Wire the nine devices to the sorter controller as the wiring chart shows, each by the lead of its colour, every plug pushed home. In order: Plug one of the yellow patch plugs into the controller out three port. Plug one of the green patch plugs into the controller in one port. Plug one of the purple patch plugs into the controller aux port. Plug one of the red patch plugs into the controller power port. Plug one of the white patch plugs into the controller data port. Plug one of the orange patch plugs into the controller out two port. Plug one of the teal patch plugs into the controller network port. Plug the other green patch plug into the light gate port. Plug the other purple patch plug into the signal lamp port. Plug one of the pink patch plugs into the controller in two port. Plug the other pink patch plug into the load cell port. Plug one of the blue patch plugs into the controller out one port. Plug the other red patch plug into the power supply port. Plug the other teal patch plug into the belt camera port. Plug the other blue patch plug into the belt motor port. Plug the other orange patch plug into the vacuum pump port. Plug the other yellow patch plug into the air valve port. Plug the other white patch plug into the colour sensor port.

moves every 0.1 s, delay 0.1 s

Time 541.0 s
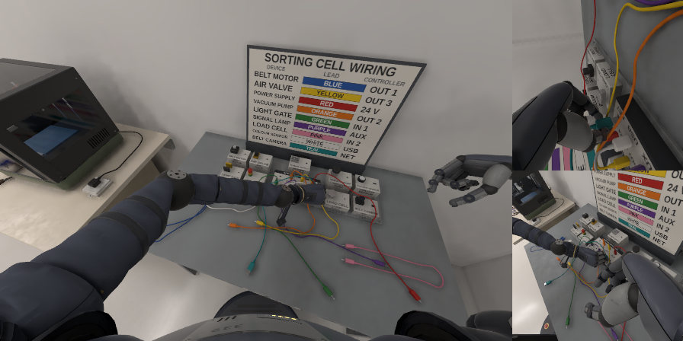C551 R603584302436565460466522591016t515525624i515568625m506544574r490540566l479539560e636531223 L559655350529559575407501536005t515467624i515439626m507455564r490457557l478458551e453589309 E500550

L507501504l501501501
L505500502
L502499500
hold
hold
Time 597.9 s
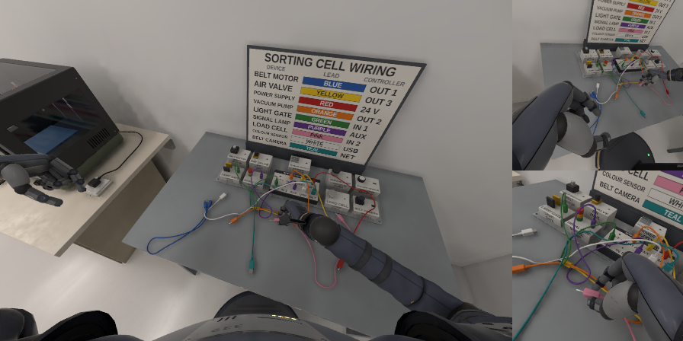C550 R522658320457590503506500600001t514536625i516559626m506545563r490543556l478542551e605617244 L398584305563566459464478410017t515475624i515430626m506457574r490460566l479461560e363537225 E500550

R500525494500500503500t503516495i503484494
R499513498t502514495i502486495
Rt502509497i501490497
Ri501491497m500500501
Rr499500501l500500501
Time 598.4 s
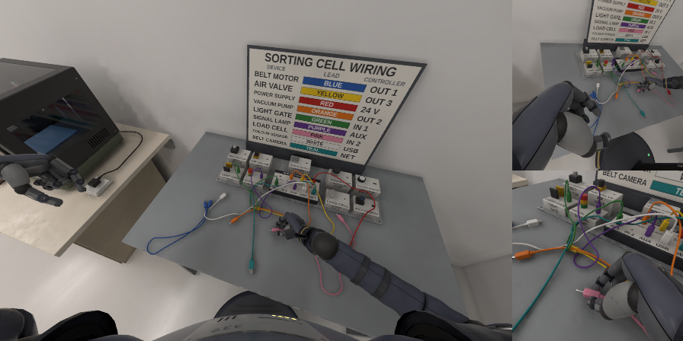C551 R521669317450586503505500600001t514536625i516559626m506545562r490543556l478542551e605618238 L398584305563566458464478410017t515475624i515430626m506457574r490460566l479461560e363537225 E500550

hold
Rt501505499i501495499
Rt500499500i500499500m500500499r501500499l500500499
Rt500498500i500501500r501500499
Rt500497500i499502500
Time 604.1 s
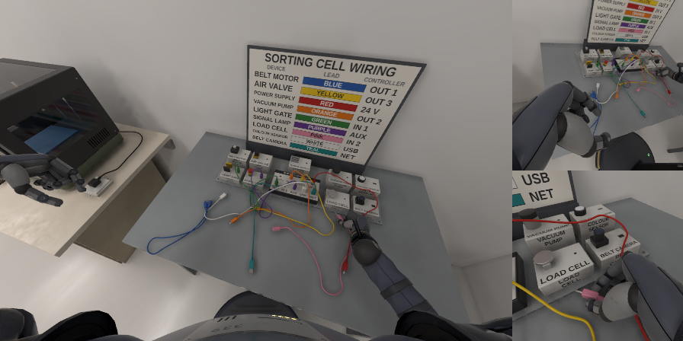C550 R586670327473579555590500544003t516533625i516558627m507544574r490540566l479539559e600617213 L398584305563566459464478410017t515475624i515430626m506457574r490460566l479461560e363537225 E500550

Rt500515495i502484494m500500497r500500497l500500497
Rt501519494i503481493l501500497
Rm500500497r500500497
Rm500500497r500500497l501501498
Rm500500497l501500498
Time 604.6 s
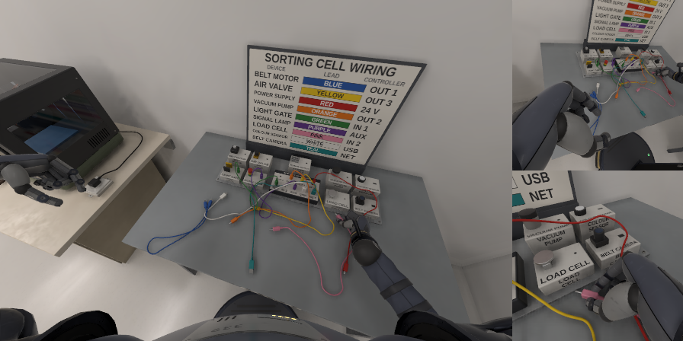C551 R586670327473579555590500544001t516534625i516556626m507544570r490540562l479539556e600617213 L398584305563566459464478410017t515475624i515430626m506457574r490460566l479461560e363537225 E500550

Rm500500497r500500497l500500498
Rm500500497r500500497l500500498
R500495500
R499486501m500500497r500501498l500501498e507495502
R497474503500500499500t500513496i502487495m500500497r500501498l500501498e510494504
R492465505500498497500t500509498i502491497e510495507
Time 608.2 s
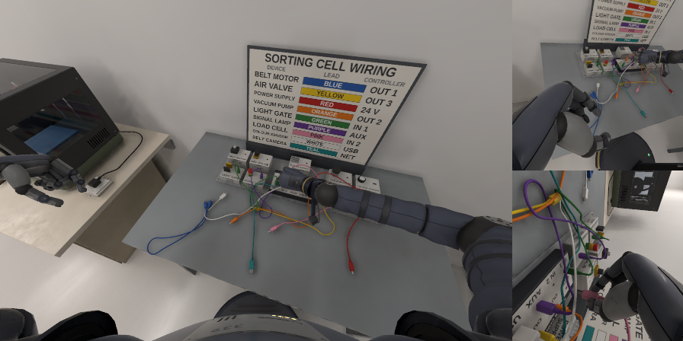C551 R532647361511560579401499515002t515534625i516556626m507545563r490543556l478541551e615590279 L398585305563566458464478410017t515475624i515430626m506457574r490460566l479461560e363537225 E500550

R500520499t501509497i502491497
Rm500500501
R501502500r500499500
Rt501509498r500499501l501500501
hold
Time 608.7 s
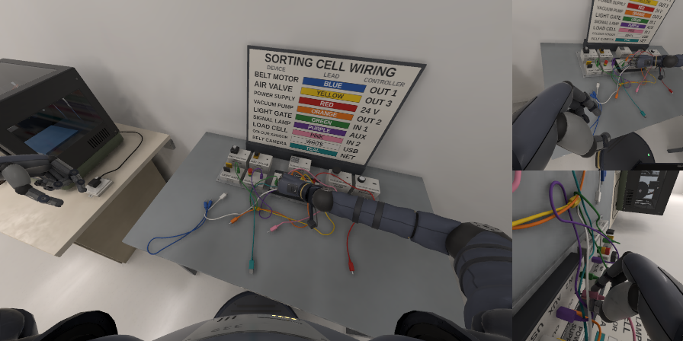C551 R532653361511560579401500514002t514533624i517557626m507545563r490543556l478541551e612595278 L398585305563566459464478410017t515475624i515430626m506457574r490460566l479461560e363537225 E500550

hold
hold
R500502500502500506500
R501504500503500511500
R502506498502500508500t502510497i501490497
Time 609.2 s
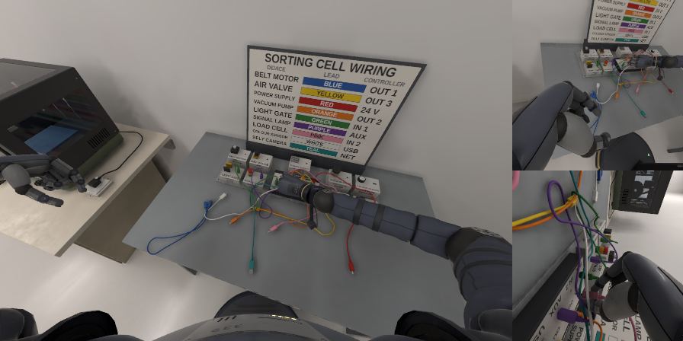C551 R532654361507559580401493514002t514533625i517557626m507545564r490542557l479541552e612596276 L398585305563565458464478410017t515475624i515430626m506457574r490460566l479461560e363537225 E500550

R502505499t502512497i501488496
R500505500501500501500t502510497i501490496r500501499l500500499
R500504501t502509498i501490497
R500503500t503510497i502489496
Rt503511497i502487496
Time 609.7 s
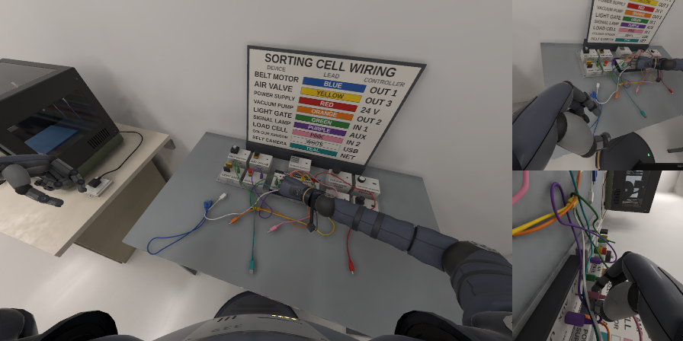C551 R532656361504558581402488514002t512534624i516557626m507545564r490543557l478541551e611602271 L398585305563566459464478410017t515475624i515430626m506457574r490460566l479461560e363537225 E500550

Rt504513496i503486495m500500499
Rt504514496i503484495
Rt504517495i503482493
R501500501t504517494i502481492
R502498501499501501500r500500499
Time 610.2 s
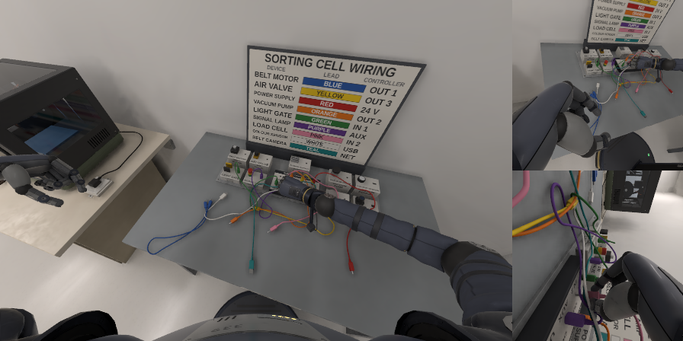C550 R532656361504558581402488514001t512535624i516557626m507545563r490543556l478541551e611602271 L398585305563566459464478410017t515475624i515430626m506457574r490460566l479461560e363537225 E500550

R503497501499500505500t504518494
R503498500499500509500t503513496i502486495
R502501499499500507500t503511497i502487496
R500503500t503510498i502489497
R500504501t503509498i502489497m500500501r500500501
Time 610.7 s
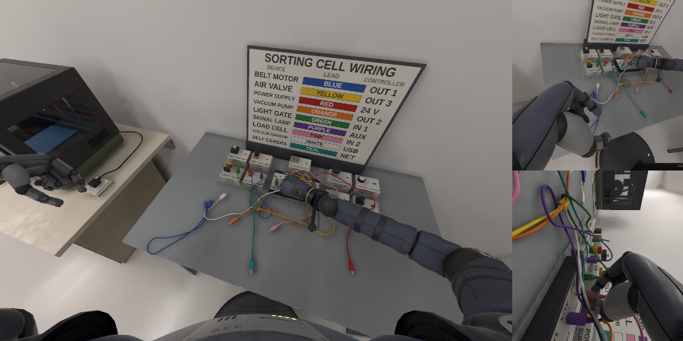C550 R533655361499560580403479514001t513535624i516557626m507545563r490543556l478541551e611604268 L398584305563566459464478410017t515475624i515430626m506457574r490460566l479461560e363537225 E500550

R500505500l500500501
Rt503511497i502487496
Rt503513496i502485495
Rt504515495i503484494m500500499r500500499
Rt504516495i503482493l500500499
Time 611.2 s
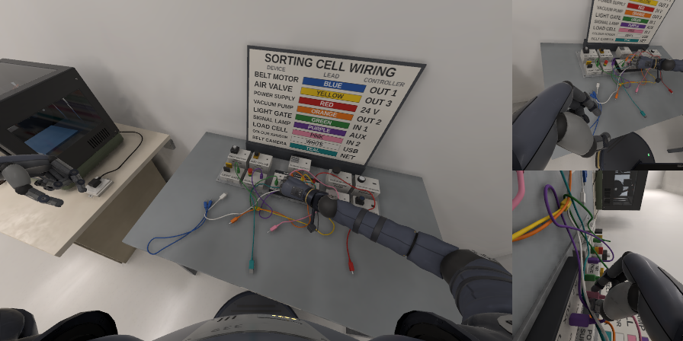C550 R533656361499559580403479514001t512535625i516557627m507545564r490543557l478541552e610605267 L398585305563566459464478410017t515475624i515430626m506457574r490460566l479461560e363537225 E500550

Rt505521493i504477491
Rt506530487i506468484m499500501l501500500
Rt506534485i507465482m499500500
R501504500i507465481
R502508500t507534484
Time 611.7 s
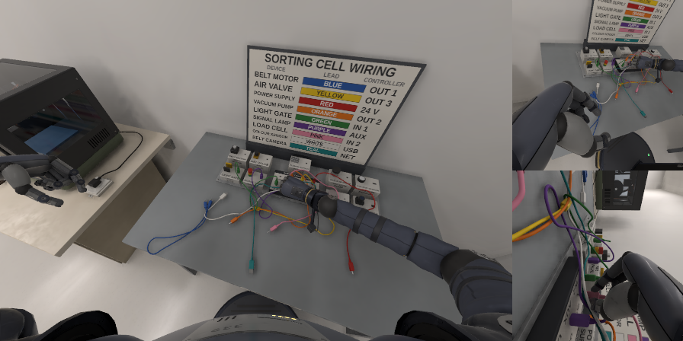C551 R533657361499559580403479514000t512536624i516556626m506545563r490543556l478541551e610605267 L398585305563566459464478410017t515475624i515430626m506457574r490460566l479461560e363537225 E500550

R503510500
R503510500
R504512500
R505513501
R506511501
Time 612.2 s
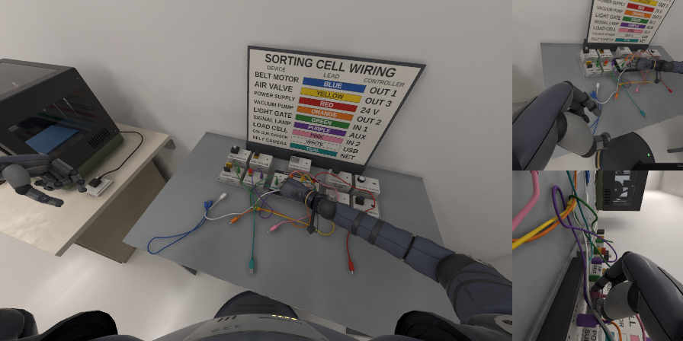C550 R533659361498559581403478514000t510537624i516557627m506545563r490543556l479541551e609607266 L398585305563566459464478409017t515475624i515430626m506457574r490460566l479461560e363537226 E500550

hold
R503504501
R501500501
R501500501
hold
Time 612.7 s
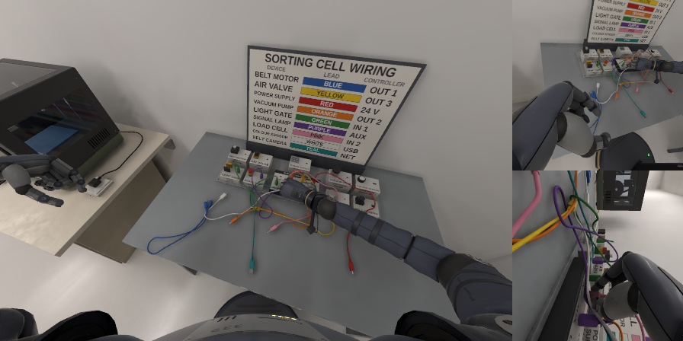C551 R533659360498559580403479514000t511537624i516557627m506545563r490543556l479541551e609607266 L398585305563565459464478410017t515475624i515430626m506457574r490460566l479461560e363537225 E500550

hold
hold
Rt507529487i506467483m500500501r499500500
Rt506515494i503482492m500501503r500499502l501499502
Rt504498500i499501498m500497507r500498506l501498506
Rt504492501i499508499m500498510l501498507
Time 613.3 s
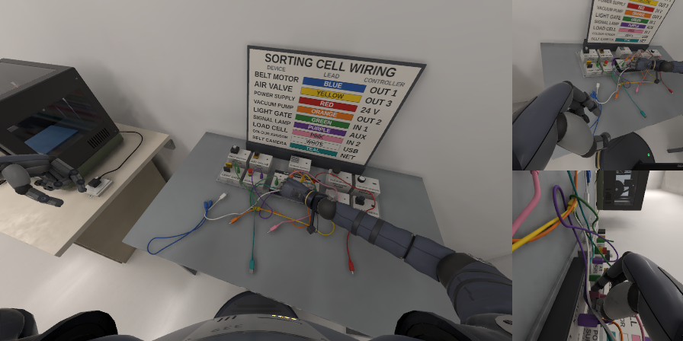C551 R533659360499559580403479514000t511537624i516557627m506545564r490543557l479541552e609607266 L398585305563566459464478410017t515475624i515430626m506457574r490460566l479461560e363537225 E500550

R501501500t504491501i498508499
Rt505490500i499508499r500500502l500500503
Rt504491500i499503500r500500502
Rt504492500l500500501
R501498497t504492501i500499500r500500502
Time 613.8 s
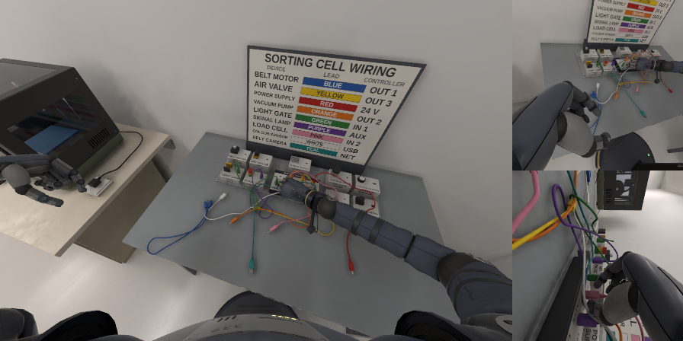C550 R533659361499559580403479514009t514531623i515567625m506543574r490541563l479539559e609606266 L398585305563566459464478410017t515475624i515430626m506457574r490460566l479461560e363537225 E500550

R502493491r500500502
R502485483500500501500i500499500
R501476475r500499501
R500468473498501501500t500492501i500503500
R500461475495502503500t499497501
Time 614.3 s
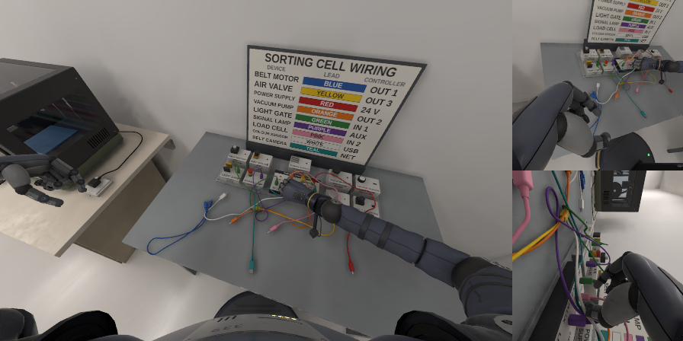C551 R533653354499560580403479514015t518525624i515566625m506543574r490541566l479539559e614603262 L398585305563565458464478410017t515475624i515430626m506457574r490460566l479461560e363537225 E500550

R499466481489504506500t498501500i500502500
R498478487482506509500t498504500e513470516
R498488491478507511500e509473518
R499494492476507511500t499502500e505479514
R499497491476507511500e503483511
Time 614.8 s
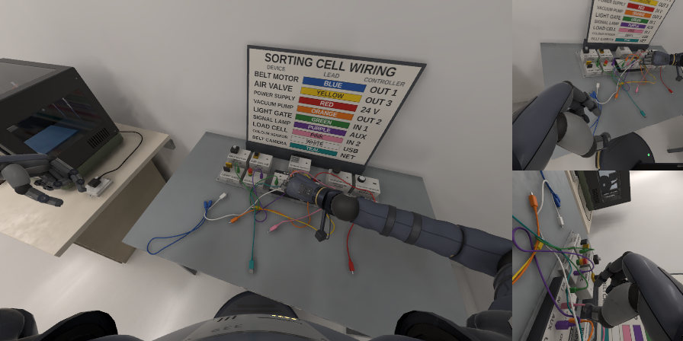C551 R532639343496577563409472529017t516524625i515568625m506543574r490540566l479539559e623588266 L398584305563565458464478410017t515475624i515430626m506457574r490460566l479461560e363537225 E500550

R498499491477508511500e502485510
R498502492477508512500
R499504493477508512500
R499506493477508511500
R498508492476508511500
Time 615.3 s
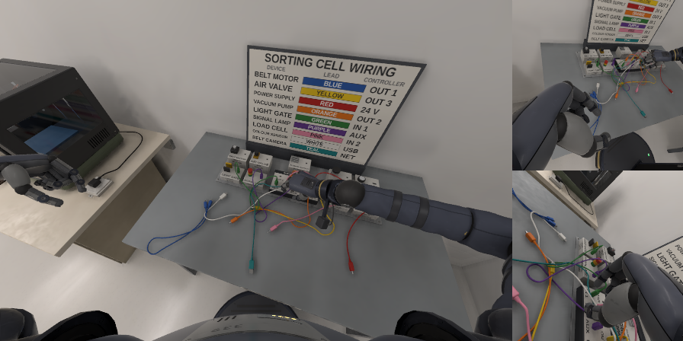C551 R531640337483595525422471555016t515525624i515568625m506543574r490540566l479539559e624581272 L398584305563566459464478410017t515475624i515430626m506457574r490460566l479461560e363537225 E500550

R498510491476508511500
R498511492477508511500
R497514491477508512500
R496518490477508512500
R495523489478507511500
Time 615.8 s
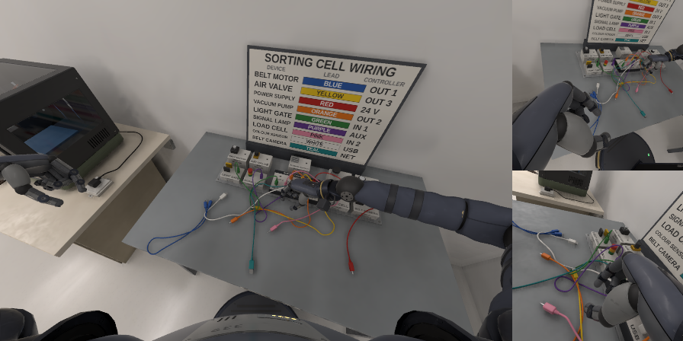C551 R529646331463592487437486576016t515525624i515568625m506543574r490540566l479539559e623578275 L398584305563566459464478410017t515475624i515430626m506457574r490460566l479461560e363537225 E500550

R494529488481506509500
R492531488487505506500
R492529489494502503500
R494520493
R497509497
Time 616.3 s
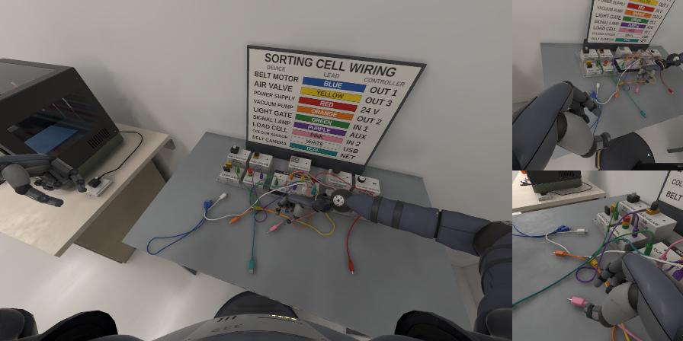C551 R525660324448579466445500584016t515525624i515568625m506543574r490540566l479539559e618588275 L398584305563566459464478410017t515475624i515430626m506457574r490460566l479461560e363537225 E500550

R500502500
hold
hold
R498499498502501496500e501488510
R495498495504501493500
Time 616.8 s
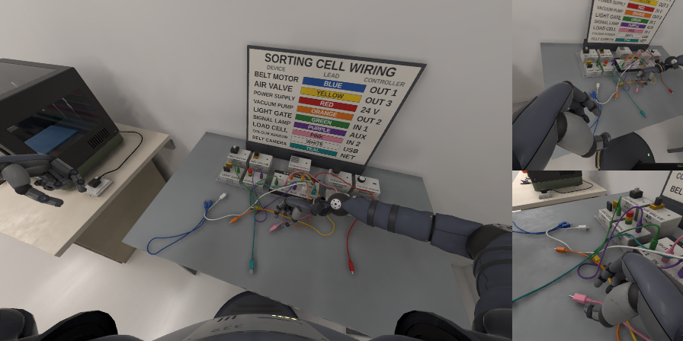C551 R524663323449579466446500584016t515525624i515568625m506543574r490540566l479539559e617590275 L398584305563566459464478410017t515475624i515430626m506457574r490460566l479461560e363537225 E500550

R494496493505501493500
R494500492505501492500
R494507494507502490500
R494512497507502491500
R495514499504502495500
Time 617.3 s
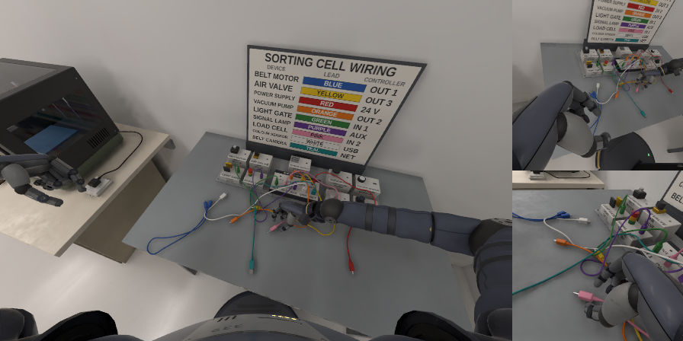C551 R521664320462589477448500585016t515525624i515568625m506543574r490540566l479539559e617588277 L398584305563566458464478410017t515475624i515430626m506457574r490460566l479461560e363537225 E500550

R496512499
R498509499
R499504499
hold
hold
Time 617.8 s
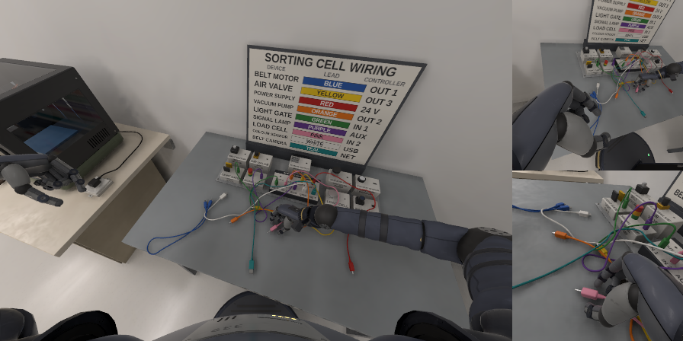C551 R520669320464591479449500586016t515525624i515568625m506543574r490540566l479539559e615594275 L398584305563566458464478410017t515475624i515430626m506457574r490460566l479461560e363537225 E500550

R500500500t500504500i500496500
Rt500505500i500495500
Rt500505500i500495500
Rt500505500i500495500
Rt500504500i500495500
Rt500505500i501495500
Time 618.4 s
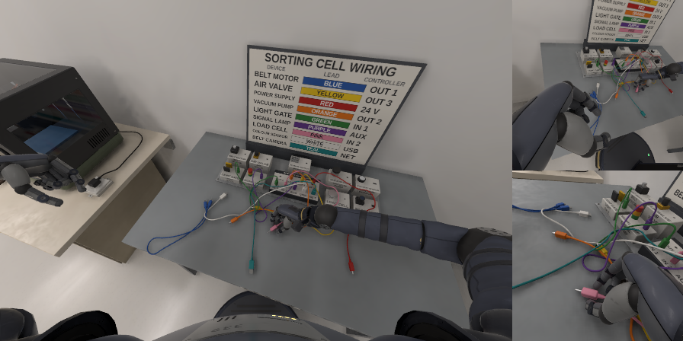C551 R520669320464591479449500586008t515530625i515563626m506543574r490540566l479539559e615594274 L398584305563566459464478410017t515475624i515430626m506457574r490460566l479461560e363537225 E500550

Rt500505500i501494500
Rt500505500i501494500
Rt500503499i500496499
Rt501509496i501491496m500500498r500501498l500500498
Rt501515494i502485493m500500497r500500497
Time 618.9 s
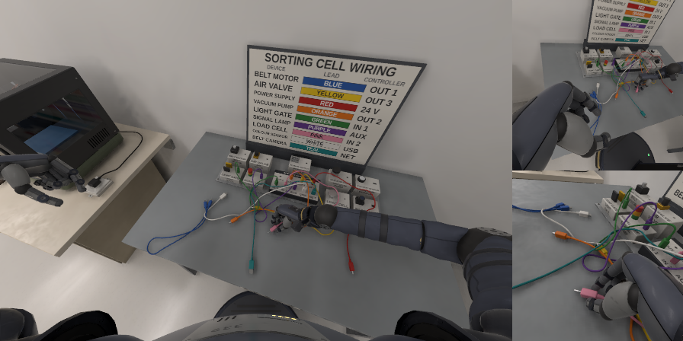C551 R520669320464591479449500586002t515534625i516558626m506543574r490540566l479539559e615594275 L398584305563566459464478410017t515475624i515430626m506457574r490460566l479461560e363537225 E500550

Rt502516494l501500497
Rm500500497r500500497
Rm500500497r500500497l501501497
Rm500500497
Rm500500497r500500497l500500498
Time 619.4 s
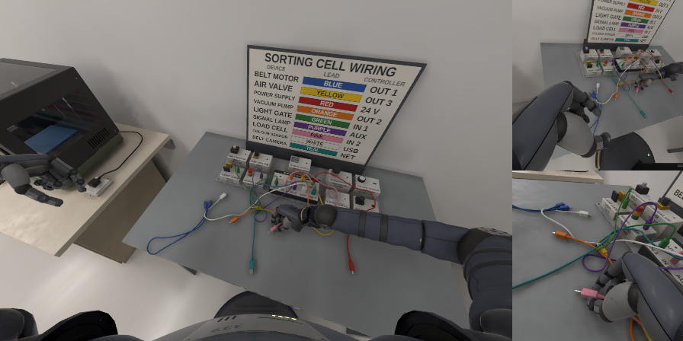C551 R520669320464591479449500586001t515535624i516557625m506544570r490540562l479539556e615594275 L398584305563566459464478410017t515475624i515430626m506457574r490460566l479461560e363537225 E500550

Rm500500497l500500498
R500498500
R501490500m500500497r500501498l500501498
R503479501
R508469503501499499500
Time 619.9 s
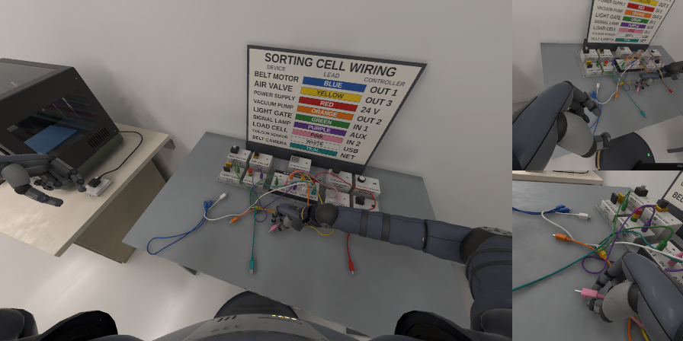C551 R520666320464591479449500586001t515535624i516557625m506544565r491540558l479540552e615593274 L398584305563566458464478410017t515475624i515430626m506457574r490460566l479461560e363537225 E500550

R515462505503498498500m500501498r499501499l500501499
R524458508508495494500
R532458510514492489500
R536464512518491486500r500501499
R538472512519490486500
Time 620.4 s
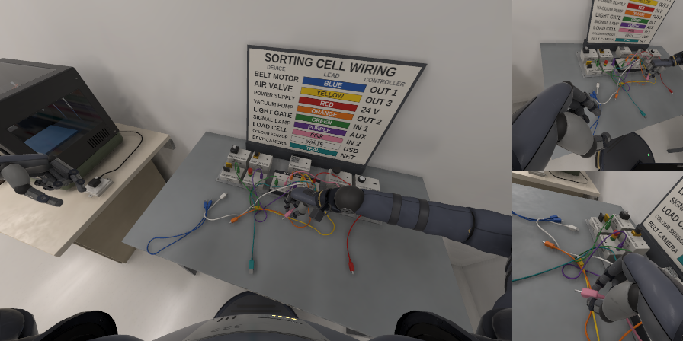C551 R533645325477597492441493580001t515535624i516557625m506545563r490542557l478541551e625579272 L398584305563565458464478410017t515475624i515430626m506457574r490460566l479461560e363537225 E500550

R540478513519489486500
R541483513519490486500e515475480
R542487513519490486500
R543490514519490485500
R544494514519490485500
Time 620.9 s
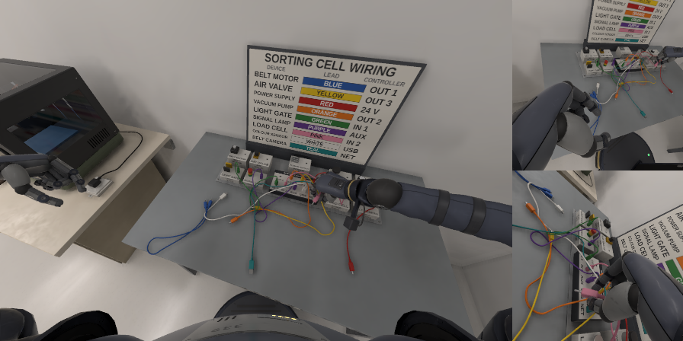C551 R557634333503596527423485563001t515535624i516557625m506545563r490542556l478541551e633566261 L398584305563565459464478410017t515475624i515430626m506457574r490460566l479461560e363537225 E500550

R544498514519490486500
R545502514520490486500
R543505514519490486500
R533507510514492489500
R521507507510495493500
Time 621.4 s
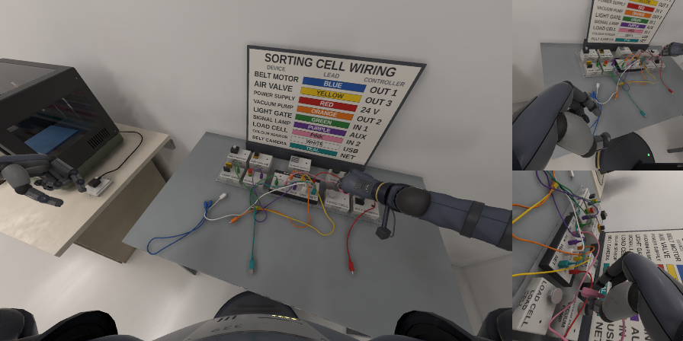C551 R581634342519577560410489542000t516536624i516557625m506545563r490542556l478541551e637561249 L398584305563566459464478410017t515475624i515430626m506457574r490460566l479461560e363537225 E500550

R516507506508497495500
R515507505507497495500
R515508505507496494500
R512514504506496495500
R507522502505497497500
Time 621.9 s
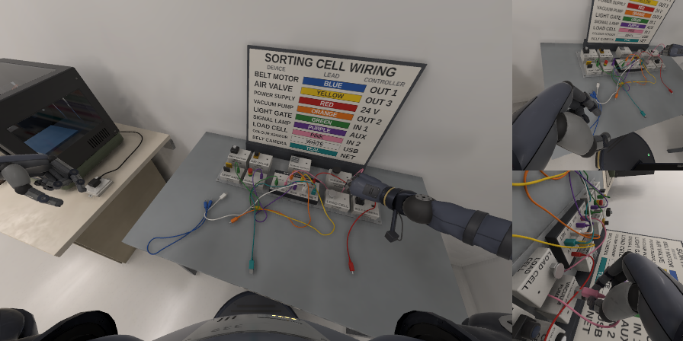C551 R590638345521566572406494533000t516536624i516557625m506545563r490542556l478541551e637565245 L398584305563566459464478410017t515475624i515430626m506457574r490460566l479461560e363537225 E500550

R505527501504498497500
R505527501503499497500
R502525500
R500518499
R500508500500501500500
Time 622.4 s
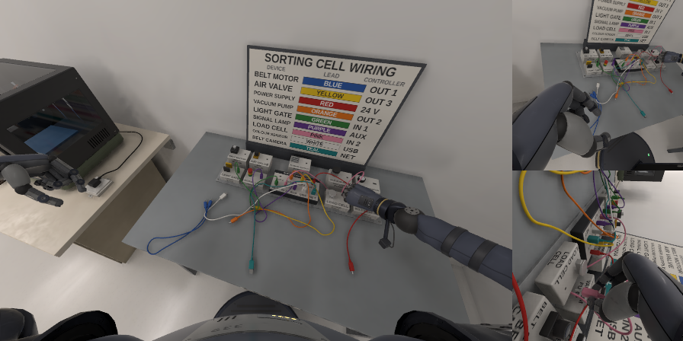C551 R592652346522561576405496530000t515536624i516557625m506545563r490542556l478541551e633581240 L398584305563566459464478410017t515475624i515430626m506457574r490460566l479461560e363537225 E500550

R500501500
hold
hold
hold
R500500500
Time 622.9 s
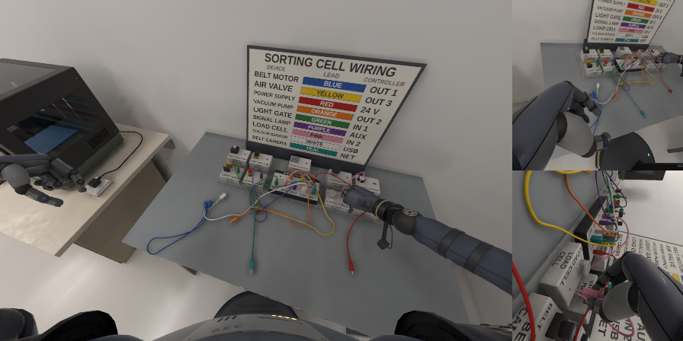C551 R592653346522561576405496531001t515536624i516558625m506545563r490542556l478541551e632583240 L398584305563566459464478410017t515475624i515430626m506457574r490460566l479461560e363537225 E500550

hold
hold
hold
R498502501498499499500
R500504501496499497500
R502505501
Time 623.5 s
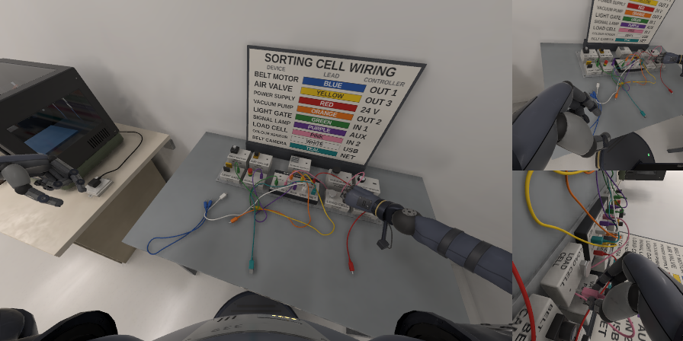C550 R592653346522562575405497530001t515536624i516558625m506545563r490542556l478541551e633582241 L398584305563566459464478410017t515475624i515430626m506457574r490460566l479461560e363537225 E500550

R501505499i503484494r500501499
R500505498499501500500
R501503500
R501502500500500500500
hold
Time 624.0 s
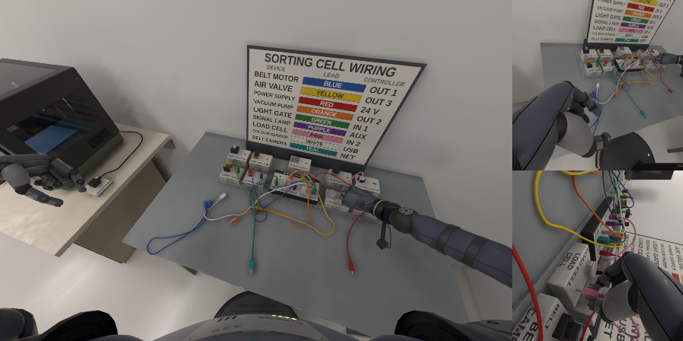C550 R592656346524564573405500531000t515536623i517557625m506545563r490543556l478541551e633580244 L398584305563566459464478410017t515475624i515430626m506457574r490460566l479461560e363537225 E500550

hold
hold
hold
hold
hold
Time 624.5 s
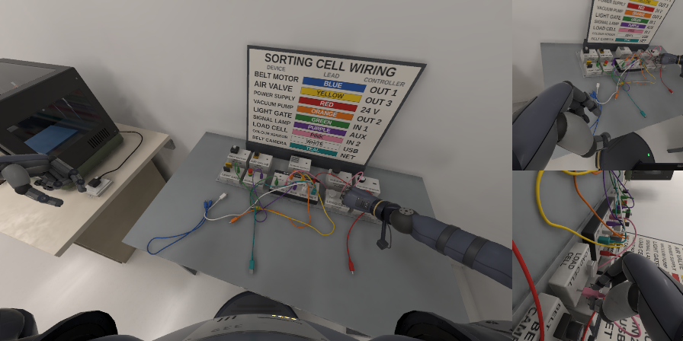C551 R593656346524563574405500531000t515537623i517556625m506545563r490543556l478541551e633581244 L398584305563566459464478410017t515475624i515430626m506457574r490460566l479461560e363537225 E500550

hold
R500500501t503516494i502484493
R500501501t505526489i504474487r500500501
R501504501t506528487i506472485
R502507500t506528487r499500500
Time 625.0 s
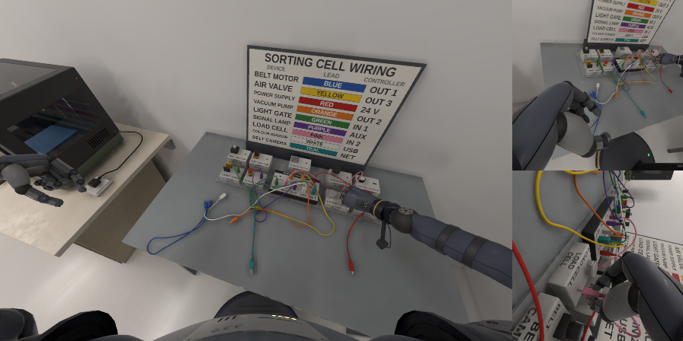C551 R593656346524563574405500531000t514537623i517555624m506545563r490543556l478542551e633581244 L398584305563566459464478410017t515475624i515430626m506457574r490460566l479461560e363537225 E500550

R502510499
R503511499
R504512499
R504513500
R505511500
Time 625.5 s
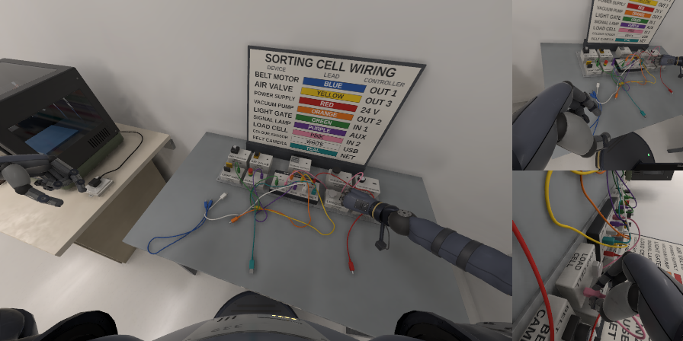C550 R593659346523563574405499531000t513537623i516556625m506545563r489543556l478541551e632585243 L398585305563566459464478409017t515475624i515430626m506457574r490460566l479461560e364537226 E500550

R505508500
R503504501t509528487i506471485
R501501501
R501501501
R501501501
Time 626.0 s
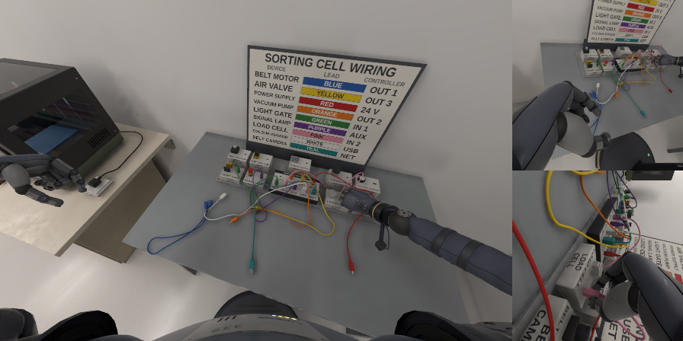C550 R593659346523563574405499531000t514537623i516557625m506545563r489543556l478541551e632584243 L398584305563565459464478410017t515475624i515430626m506457574r490460566l479461560e363537225 E500550

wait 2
Rt505522491i504477490
Rt502508497i501492497
Rt500499500i500501500
Rt500498500i499502500
Rt500497500i499502500
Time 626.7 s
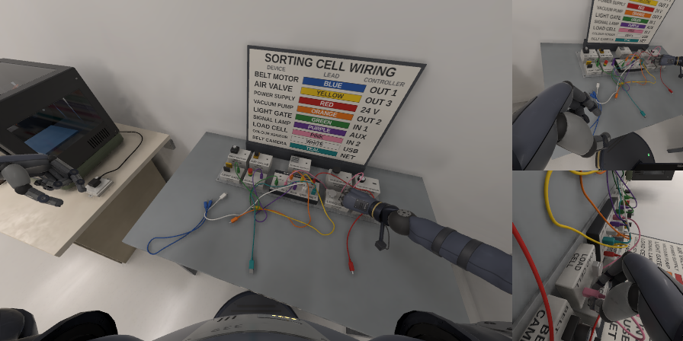C550 R593659346523563574405499531001t514536623i516559625m506545563r489543556l478541551e632584243 L398584305563566459464478410017t515475624i515430626m506457574r490460566l479461560e363537225 E500550

Rt500496500i499503500
Rt500494500i499505499m500498503r500499502l500499501
Rt501495501i500505500m500497505r500498506l501498505
Ri500502500m500500506r500499504l500499504
Rm500500504r500499503l500499503
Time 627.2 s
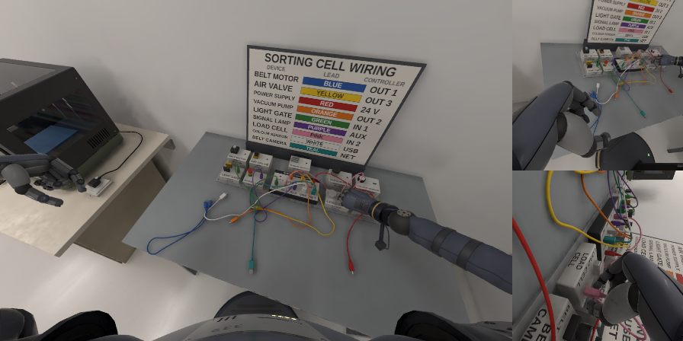C551 R593659346524564574405500531010t514529624i515565625m506543566r490542558l478540553e631584243 L398584305563566459464478410017t515475624i515430626m506457574r490460566l479461560e363537225 E500550

R499499499r500500502l500500502
R498493495m500500502
R496486489m500500502r500500502
R494479483m500500502r500500502l501500502
R493473478t500497500i500503500m500500502r500500502
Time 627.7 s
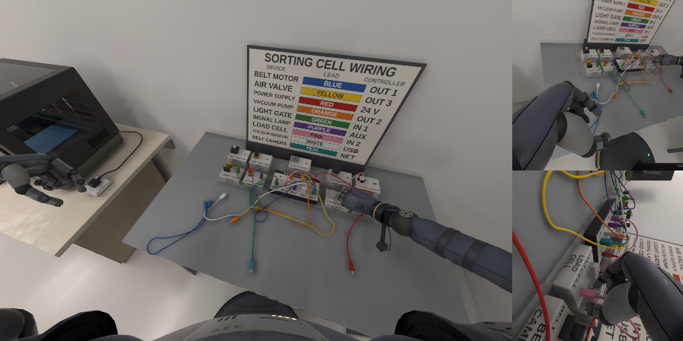C551 R592656343524563574405500531011t515528625i515566625m507543570r490541563l478540557e633581242 L398584305563566458464478410017t515475624i515430626m506457574r490460566l479461560e363537225 E500550

R495463477499500501500m500500502r500500502
R498456478497501503500m500500502l500500501
R501454481491505507500m500500502r500499501l500500501
R503457484485509511500m500501502r500499501
R506460486482511514500
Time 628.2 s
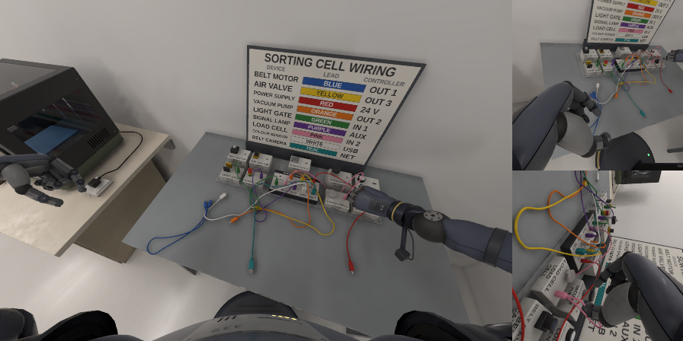C550 R590636331523570568406497534015t515525625i515568625m507543573r490541565l478539559e639555238 L398584305563566459464478410017t515475624i515430626m506457574r490460566l479461560e363537226 E500550

R508464486481511514500
R509466486481511514500
R509469486481511514500
R509471487482511514500
R509472488482510514500
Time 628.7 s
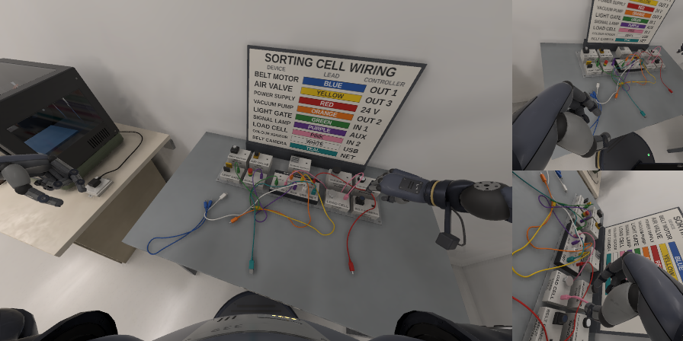C551 R593616322512593536418489556016t515525624i515569625m507544575r490540566l478539559e633521239 L398584305563566458464478410017t515475624i515430626m506457574r490460566l479461560e363537225 E500550

R509474488481510514500
R510475488481511514500e483471501
R510476489482511514500
R509477489482511514500
R509478489481511514500
